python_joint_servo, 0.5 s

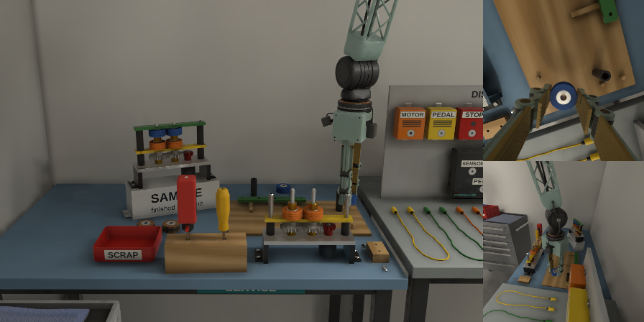R joints 6 56 106 0 18 -38, 786 -75 67, 1 0 -100, 54 -84 1, 47. Torso joints 328. Camera -236 840 563, 84 -47 -29, -49 -87 0
arm.servo_j([0.098, 0.971, 1.844, -0.004, 0.315, -0.669])
arm.gripper.move(0.047)
torso.move(0.328)

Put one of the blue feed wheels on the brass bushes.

arm.servo_j([-0.013, 0.833, 1.962, -0.011, 0.348, -0.746])
arm.gripper.move(0.038)
